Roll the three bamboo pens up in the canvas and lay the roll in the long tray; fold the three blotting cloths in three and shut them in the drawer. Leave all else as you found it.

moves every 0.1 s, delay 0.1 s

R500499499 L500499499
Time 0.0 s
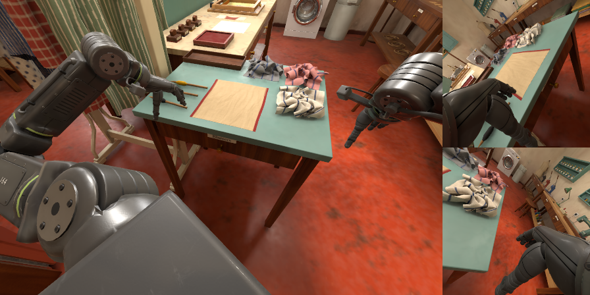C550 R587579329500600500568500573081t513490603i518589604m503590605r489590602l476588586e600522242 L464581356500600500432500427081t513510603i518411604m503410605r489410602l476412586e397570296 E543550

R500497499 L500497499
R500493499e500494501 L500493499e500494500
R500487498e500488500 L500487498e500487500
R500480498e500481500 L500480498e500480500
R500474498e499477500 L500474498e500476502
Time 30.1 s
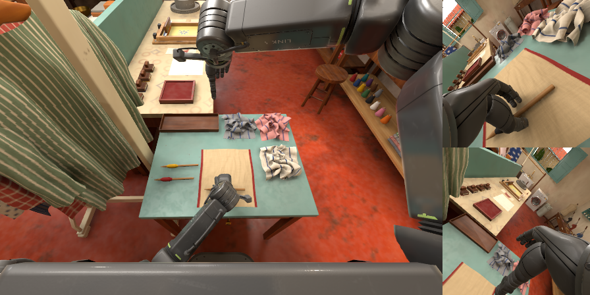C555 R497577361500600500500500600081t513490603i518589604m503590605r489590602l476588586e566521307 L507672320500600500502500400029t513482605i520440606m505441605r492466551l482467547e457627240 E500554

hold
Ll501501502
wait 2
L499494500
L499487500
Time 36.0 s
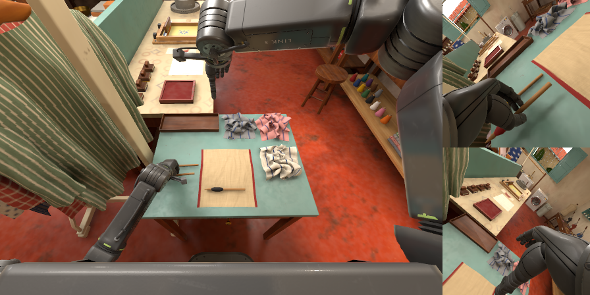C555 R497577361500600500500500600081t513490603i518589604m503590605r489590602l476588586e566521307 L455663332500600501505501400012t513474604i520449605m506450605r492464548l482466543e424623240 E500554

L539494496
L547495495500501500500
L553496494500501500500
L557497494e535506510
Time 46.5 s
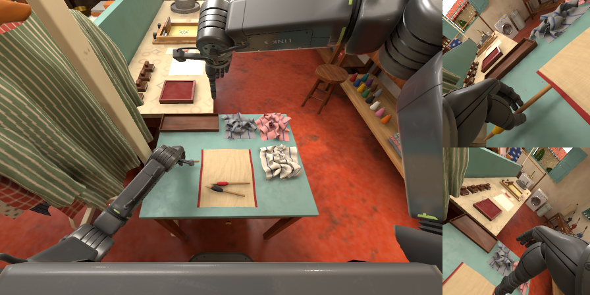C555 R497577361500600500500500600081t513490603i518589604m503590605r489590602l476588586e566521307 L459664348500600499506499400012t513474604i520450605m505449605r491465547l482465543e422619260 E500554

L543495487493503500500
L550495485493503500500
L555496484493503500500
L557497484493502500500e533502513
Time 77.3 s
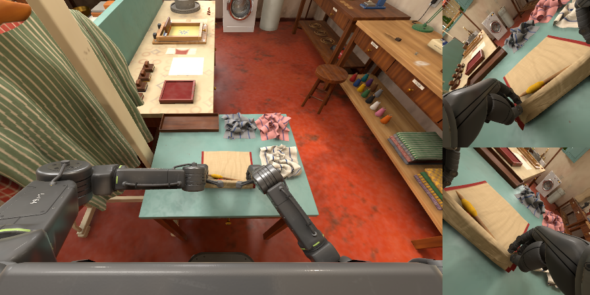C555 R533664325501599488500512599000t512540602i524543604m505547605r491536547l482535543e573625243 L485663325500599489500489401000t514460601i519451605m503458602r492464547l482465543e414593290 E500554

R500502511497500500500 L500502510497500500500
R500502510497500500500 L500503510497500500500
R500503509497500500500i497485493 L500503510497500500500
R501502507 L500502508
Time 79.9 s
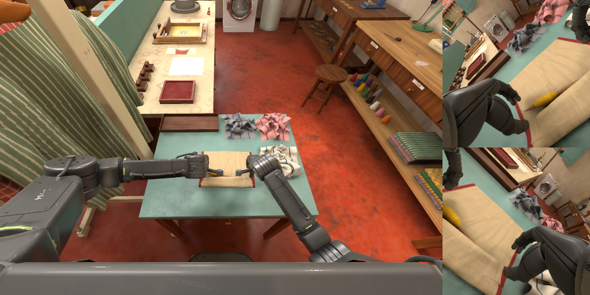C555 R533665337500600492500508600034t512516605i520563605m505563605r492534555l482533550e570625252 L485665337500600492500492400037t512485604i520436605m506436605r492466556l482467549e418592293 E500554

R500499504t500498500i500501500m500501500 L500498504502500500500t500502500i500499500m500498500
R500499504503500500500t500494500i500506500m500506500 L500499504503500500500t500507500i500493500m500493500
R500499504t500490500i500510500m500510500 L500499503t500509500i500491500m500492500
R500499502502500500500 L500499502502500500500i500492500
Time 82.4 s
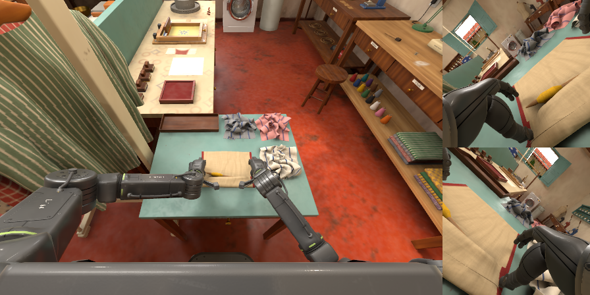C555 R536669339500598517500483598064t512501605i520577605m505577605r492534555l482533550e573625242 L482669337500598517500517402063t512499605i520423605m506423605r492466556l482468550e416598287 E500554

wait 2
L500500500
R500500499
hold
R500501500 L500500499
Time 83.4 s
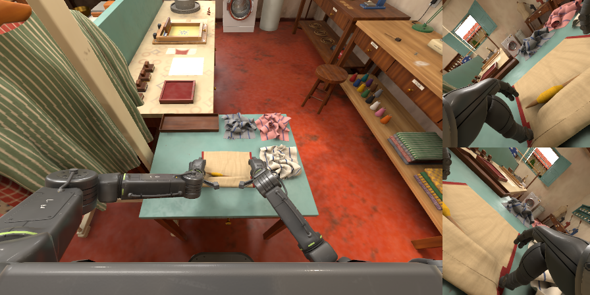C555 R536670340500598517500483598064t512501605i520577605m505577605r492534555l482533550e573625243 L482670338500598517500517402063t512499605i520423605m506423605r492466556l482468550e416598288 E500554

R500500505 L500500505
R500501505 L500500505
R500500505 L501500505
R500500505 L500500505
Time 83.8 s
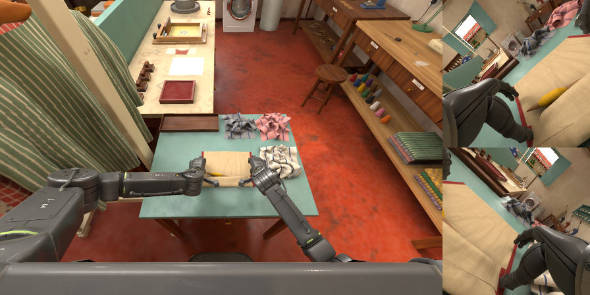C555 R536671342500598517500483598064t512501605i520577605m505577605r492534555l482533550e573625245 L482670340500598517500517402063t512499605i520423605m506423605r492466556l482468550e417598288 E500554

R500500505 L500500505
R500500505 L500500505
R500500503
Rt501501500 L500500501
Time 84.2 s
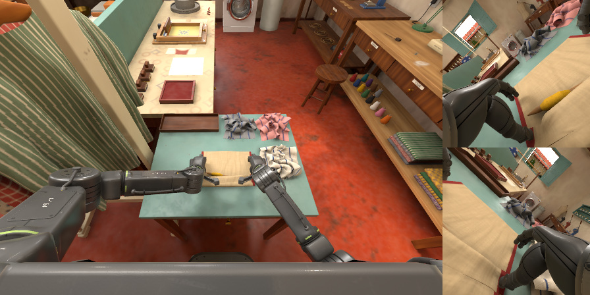C555 R536671343500598517500483598064t512501605i520577605m505577605r492534555l482533550e572625246 L482671342500598517500517402063t512499605i520423605m506423605r492466556l482468550e418598289 E500554

hold
hold
hold
R501497499 L499496499499500500500
R501494499 L499492499498500500500t501499500
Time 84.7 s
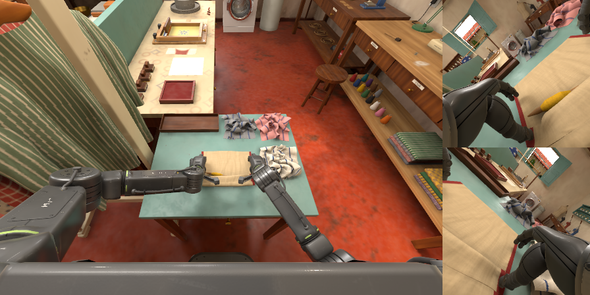C555 R536671344500599517500483599063t513501605i520577605m505577605r492534555l482533550e572625247 L482671343500598517500517402063t512499605i520423605m506423605r492466556l482468550e418598289 E500554

R501489499 L498487499497500500500
R500486498 L498485498496500500500
R501485497 L497486498494500501500
R501486496501500500500 L496489497491500501500
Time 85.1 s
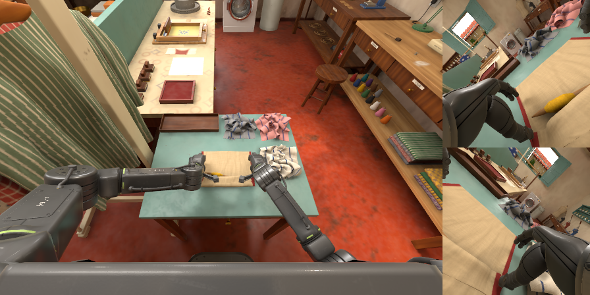C555 R536668344500598517500483598063t513502605i520577605m505577605r492534555l482533550e573625247 L481668342500599514501514401063t513498605i520423605m506423605r492466556l482468550e416596289 E500554

R501487495502500500500 L494493493487500500500
R501487494503500499500 L493494489484500500500
R501487493504500500500 L493496485482500500500e493486506
R502488492504500500500 L493497483482500500500e494487506
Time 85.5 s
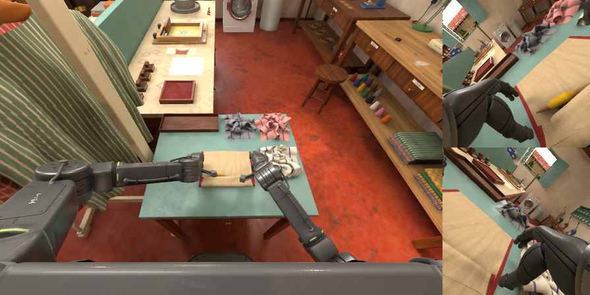C555 R536663342500598519500481598063t513502605i520577605m505577605r492534555l482533550e574625245 L479665340500600501501501400063t513498605i520423605m506423605r492466556l482468550e414592291 E500554

R503489491504500500500 L494498484483500500500
R503490490504500500500 L496499486484500500500
R502490491504500500500 L498501488488500500500
R501491491504500500500 L499504490492500500500
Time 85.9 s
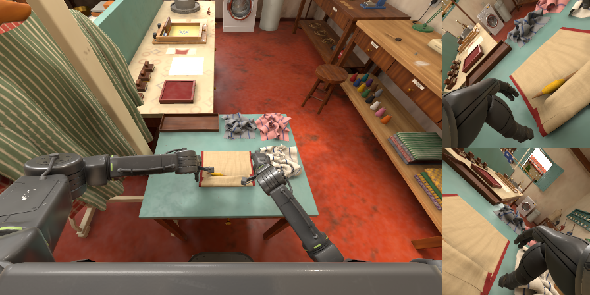C555 R537659340500597524500476597063t513502605i520577605m505577605r492534555l482533550e575625241 L477664334500598480501480402063t513498605i520423605m506423605r492466556l482468550e412588292 E500554

R501491491504500500500 L500508492495500500500
R501492491504500500500 L501512494496500500500
R502494492504500500500 L501512495496500500500
R501496493503500500500 L501511497
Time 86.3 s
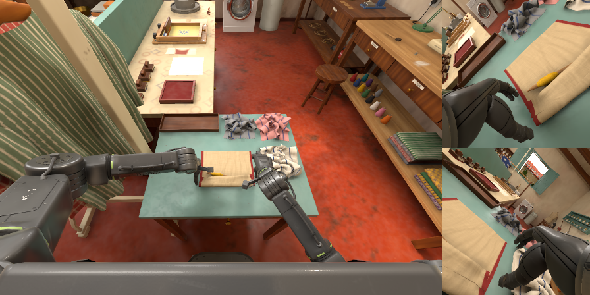C555 R537656337500596528500472596063t513502605i520577605m505577605r492534555l482533550e576625237 L477666331500596472501472404063t513498605i520423605m506423605r492466556l482468550e413589292 E500554

R501498495 L500506498498500500500
L500503499
L500500499
hold
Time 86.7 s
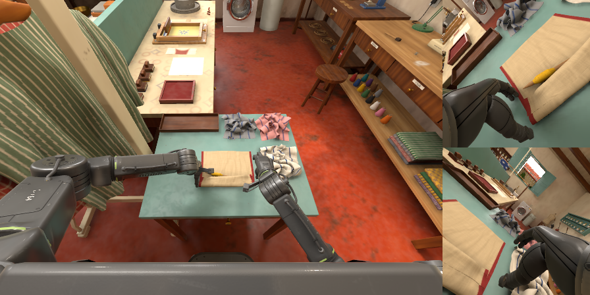C555 R538655336500595531500469595063t513502605i520577605m505577605r492534555l482533550e577625235 L477669331500595469501469405063t513498605i520423605m506423605r492466556l482468550e414590292 E500554

hold
L502499499
L503500500
L506500500
L507500500
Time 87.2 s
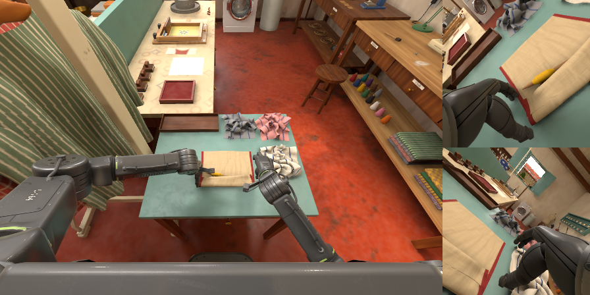C555 R538655336500595531500469595063t513502605i520577605m505577605r492534555l482533550e577625235 L478669331500595469501469405063t513498605i520423605m506423605r492466556l482468550e414590292 E500554

L508500500
L508499500
L509499499
L509499498
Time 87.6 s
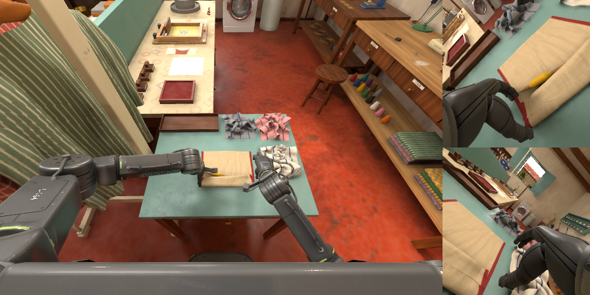C555 R538655336500595531500469595063t513502605i520577605m505577605r492534555l482533550e577625235 L481669331500595469501469405063t513498605i520423605m506423605r492466556l482468550e416591293 E500554

L509500498
L508500498
L508500497e507499504
L508499497
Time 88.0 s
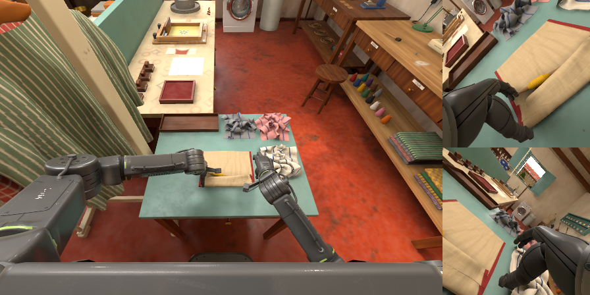C555 R538655336500595531500469595063t513502605i520577605m505577605r492534555l482533550e577625235 L484669331500595469501469405063t513498605i520423605m506423605r492466556l482468550e418592294 E500554

L507499497
L506499497
hold
hold
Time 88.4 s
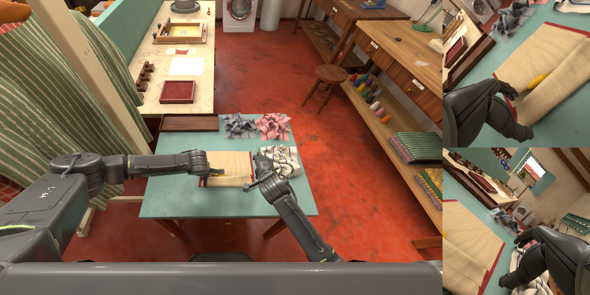C555 R538655336500595531500469595063t513502605i520577605m505577605r492534555l482533550e576625235 L486670330500595469501469405063t513498605i520423605m506423605r492466556l482468550e420592295 E500554

hold
L498498500
L496497500
L493494501
L491492500t500503500i500497500m500497500
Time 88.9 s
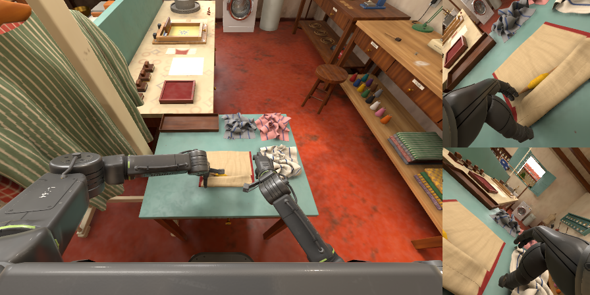C555 R538655336500595531500469595063t513502605i520577605m505577605r492534555l482533550e576625235 L486669330500595469501469405063t513498605i520423605m506423605r492466556l482468550e420592295 E500554

L488488500503500500500t500506500i500494500m500493500
L486486498506500500500t500506500
L483481497509500500500
R500499499 L480478495512501500500
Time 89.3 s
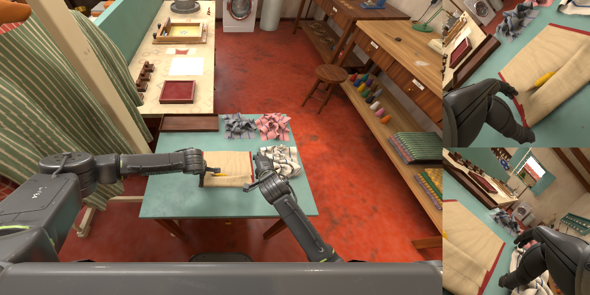C555 R538655336500595531500469595063t513502605i520577605m505577605r492534555l482533550e576625235 L482666330500596472501472404073t513503605i520418605m506418605r492466556l482468550e416590294 E500554

L478476493514501500500
L477477492514500500500
L476480491514500500500
L475484492513500500500e474491482
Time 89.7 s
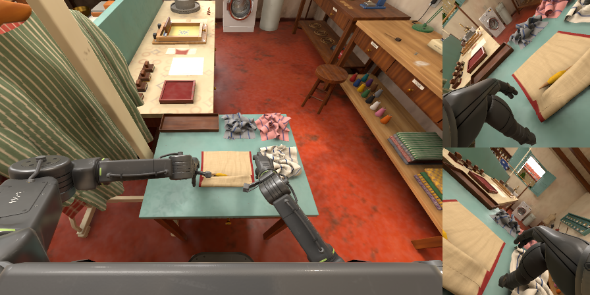C555 R538655336500595531500469595063t513502605i520577605m505577605r492534555l482533550e577625235 L475658329500599487500487401075t513505605i520417605m506417605r492466556l482468550e406587289 E500554

L473488492512500500500e474491481
L472491492511500500500e476491480
L474494493510500500500
L479496494508500500500
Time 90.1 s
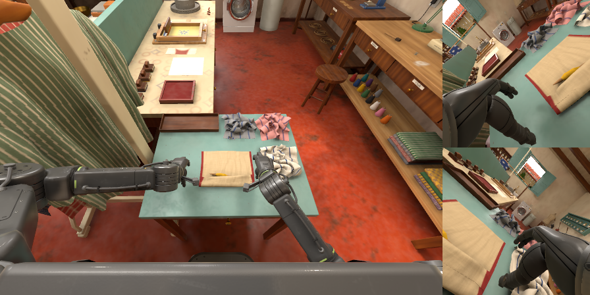C555 R538655336500595531500469595063t513502605i520577605m505577605r492534555l482533550e577625235 L466653327500600502500502400075t513505605i520417605m506417605r492466556l482468550e397584282 E500554

L487498496
hold
L499499499
hold
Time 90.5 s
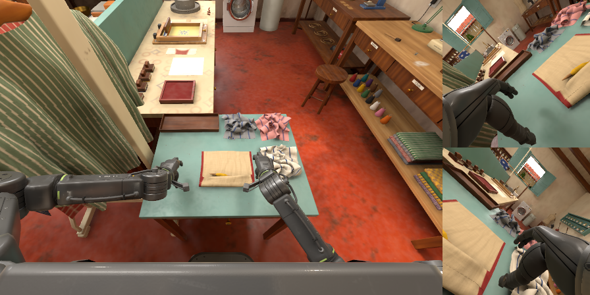C555 R538655336500595531500469595063t513502605i520577605m505577605r492534555l482533550e577625235 L460652326500600509500509400075t513505605i520417605m506417605r492466556l482468550e393582278 E500554

hold
Rt504502500i500502499m500501500
Rt526517499i501512497m500508500r500499504l500500501
Rt544539489i502527489m499526497r499508529l500500514
Rt543558473i502533484m499538491r495543545l494518534
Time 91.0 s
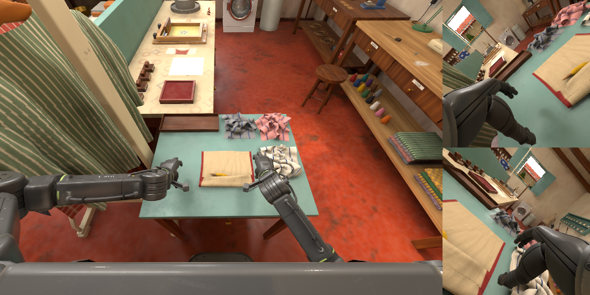C555 R538655336500595531500469595063t515503605i520578605m506578605r492534555l482533550e577625235 L460652326500600509500509400075t513505605i520417605m506417605r492466556l482468550e393582277 E500554

Rt516566462i501527484m498540482r494580527l485554531
Rt491553466m499526483r495580498l482568508
Rt483531479i500506494r497550481l487549492
Rt489512492i500503496m500505495l497520489
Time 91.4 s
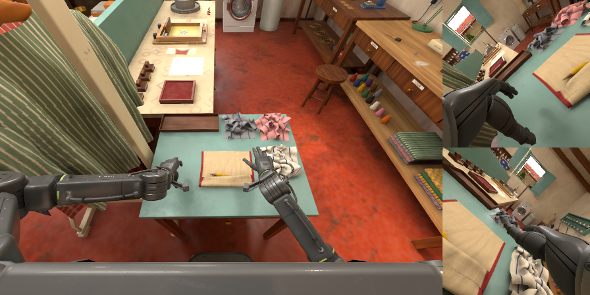C555 R538655336500595531500469595032t560575570i522615587m504624591r486603596l469579587e577625235 L460652326500600509500509400075t513505605i520417605m506417605r492466556l482468550e393582277 E500554

Rt494504498i500504496r500505495l501507494
R497500497501500500500i501504496l501505495
R490501494502500500500t498500501
R481503489504500500500i500500499l501500499
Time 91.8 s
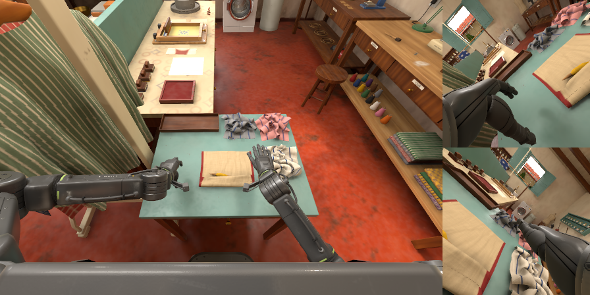C555 R538655336500595531500469595025t547587562i522620582m504629586r485621582l466602573e577625235 L460652326500600509500509400075t513505605i520417605m506417605r492466556l482468550e393582278 E500554

R472506484505500500500l501499500
R467509481506500500500i499500500l500502497e474504481
R465511480506500500500t500501499i500499500e480502485
R466512480506500500500l499503496e489501491
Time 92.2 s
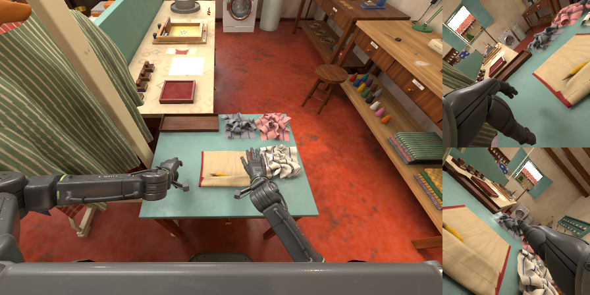C555 R529657332500593536500464593024t546587563i522618584m504629586r485622582l467600576e570626230 L460652326500600509500509400075t513505605i520417605m506417605r492466556l482468550e393582278 E500554

R467513479506500500500e495500496
R468515478506500500500i501504495e498500500
R468516477e499501503
R467519476503500501500e495501503
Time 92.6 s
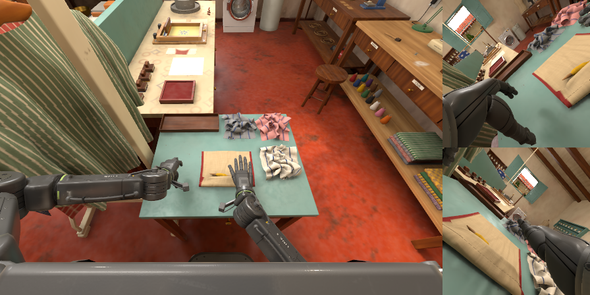C555 R518662325501591542500458591022t547588562i522616586m504629586r485622582l467601574e567626227 L460653326500600509500509400075t513505605i520417605m506417605r492466556l482468550e393582278 E500554

R467521475503500501500
R469523475i500499500
R474523478502499500500i500502497
R482521484
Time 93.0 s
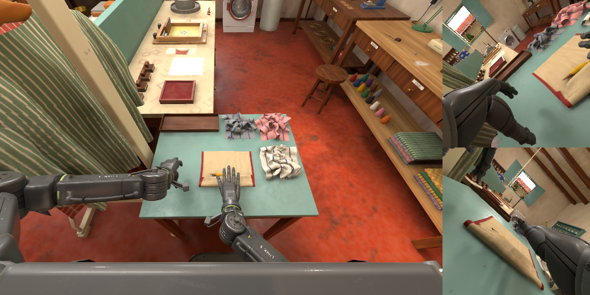C555 R506669317500589546500454589023t547588562i522618585m504629586r485622582l467601574e563627227 L460653326500600509500509400075t513505605i520417605m506417605r492466556l482468550e393582278 E500554

R490518491
R497515496
R500512499
R501509499
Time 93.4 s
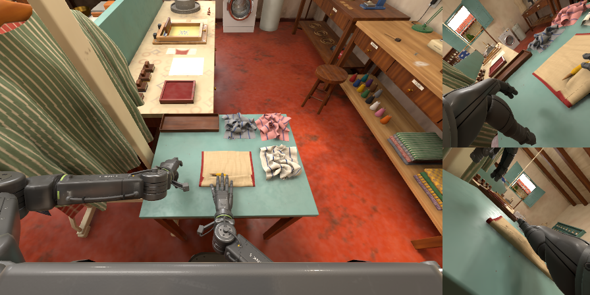C555 R501675313500588547500453588023t547588562i522618585m504629586r485622582l467601574e559627226 L460653326500600509500509400075t513505605i520417605m506417605r492466556l482468550e393582278 E500554

R501507499
hold
hold
R501500500
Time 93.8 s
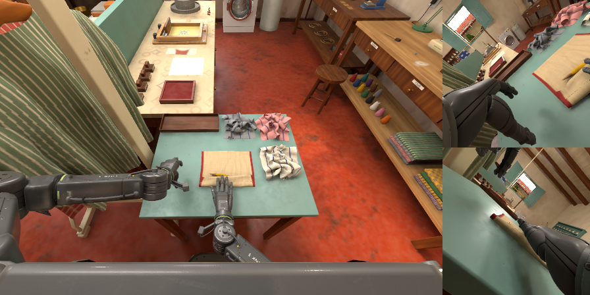C555 R501678313500588547500453588023t547588562i522618585m504629586r485622582l467601574e558627227 L460653326500600509500509400075t513505605i520417605m506417605r492466556l482468550e393582278 E500554

hold
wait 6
R501501499501500502500
R501502499501499503500
R501503500501498504500
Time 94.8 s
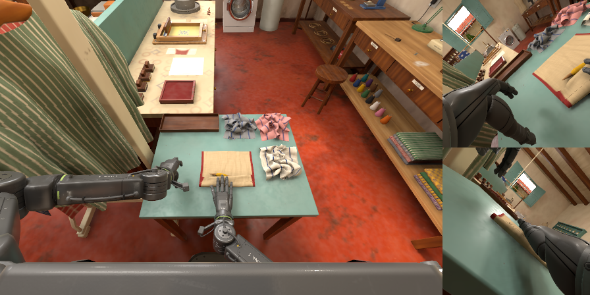C555 R501679313500588547500453588023t547588562i522618585m504629586r485622582l467601574e558627227 L460653326500600509500509400075t513505605i520417605m506417605r492466556l482468550e393582278 E500554

R500504500500497505500
R499504500500497505500
R499504499500498505500
hold
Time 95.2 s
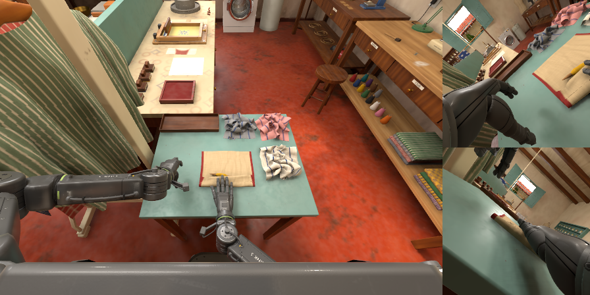C555 R501680313495588547500453588023t547588562i522618585m504629586r485622582l467601574e560627228 L460653326500600509500509400075t513505605i520417605m506417605r492466556l482468550e393582278 E500554

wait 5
R501500499
R501500500
R501500502
R501500504
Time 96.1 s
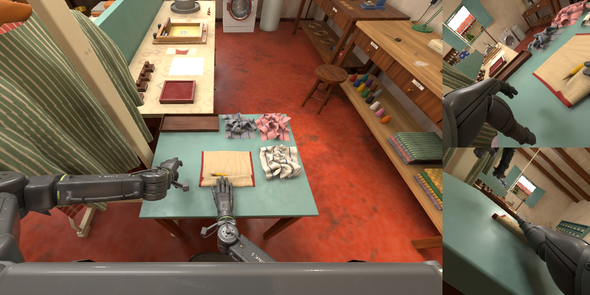C555 R501681313491588547500453588023t547588562i522618585m504629586r485622582l467601574e561627228 L460653326500600509500509400075t513505605i520417605m506417605r492466556l482468550e393582278 E500554

R500500506
R500500507
R500500507
R501500507
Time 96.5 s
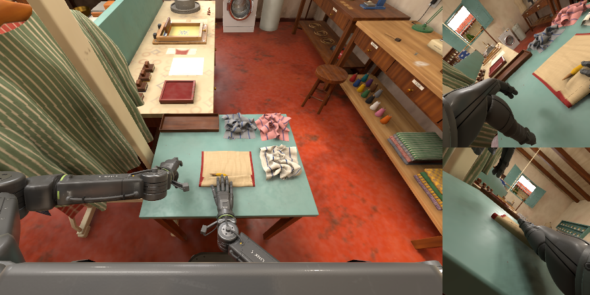C555 R501681315491588547500453588023t547588562i522618585m504629586r485622582l467601574e560627229 L460653326500600509500509400075t513505605i520417605m506417605r492466556l482468550e393582278 E500554

R501500506
R501499506
R501499506
R501500507
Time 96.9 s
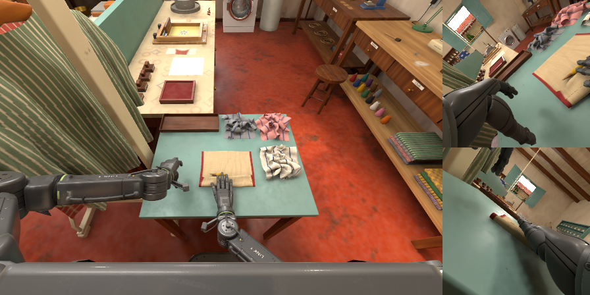C555 R501681318491588547500453588023t547588562i522618585m504629586r485622582l467601574e559627231 L460653326500600509500509400075t513505605i520417605m506417605r492466556l482468550e393582278 E500554

R501500507
R501500507
R501500506
R500500506
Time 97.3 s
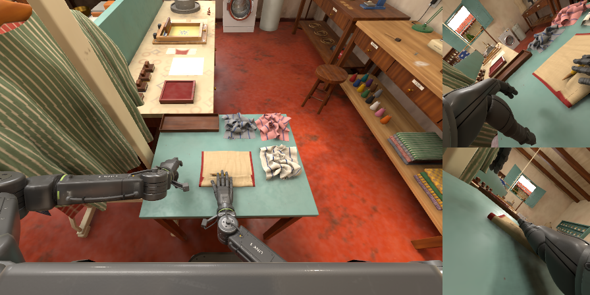C555 R501681320491588547500452588023t547588562i522618585m504629586r485622582l467601574e559628233 L460653326500600509500509400075t513505605i520417605m506417605r492466556l482468550e393582278 E500554

R500500506
R500500506
R501500506
R501500506
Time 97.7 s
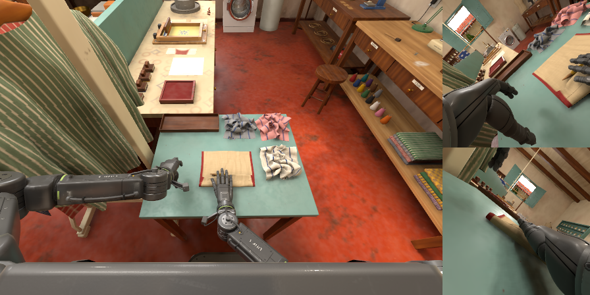C555 R501681323491588547500453588023t547588562i522618585m504629586r485622582l467601574e558628235 L460653326500600509500509400075t513505605i520417605m506417605r492466556l482468550e393582278 E500554

R501500506
R501500506
R501499504
R501499502
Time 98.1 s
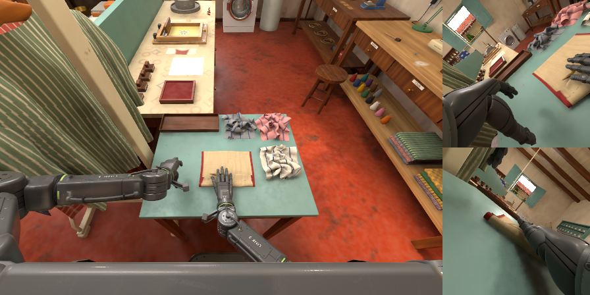C555 R501682325491588547500453588023t547588562i522618585m504629586r485622582l467601574e557628236 L460653326500600509500509400075t513505605i520417605m506417605r492466556l482468550e393582278 E500554

hold
hold
hold
R500500500502500500500
R500500500503500499500
